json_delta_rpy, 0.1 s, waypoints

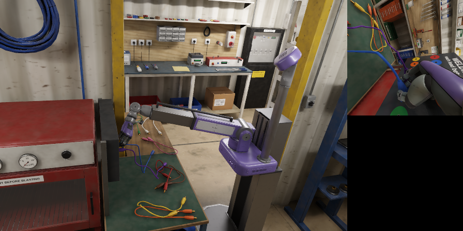R 850 -10 291, 57 3 -82, -4 100 2, 18, tips 16 30 122, 28 63 123, 6 63 123, -8 28 65, -17 31 55. Base. Camera 973 1306 1157, -28 -85 -45, -96 28 8

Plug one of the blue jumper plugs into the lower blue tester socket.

{"arm": {"position": {"x": -23.6, "y": -9.4, "z": 20.9}, "rotation": {"roll": 0.2, "pitch": 0.1, "yaw": -0.3}, "grip": 0.31, "thumb": {"thumb_x": -0.5, "thumb_y": -5.7, "thumb_z": -0.7}, "index": {"index_x": -1.9, "index_y": 8.8, "index_z": 0.5}, "middle": {"middle_x": -0.2, "middle_y": 8.8, "middle_z": -0.8}, "ring": {"ring_x": 0.3, "ring_y": -0.5, "ring_z": 3.8}, "little": {"little_x": -0.2, "little_y": 0.0, "little_z": 5.6}}, "base": {"forward": -0.3, "left": -0.1, "turn_left": 0.0}}
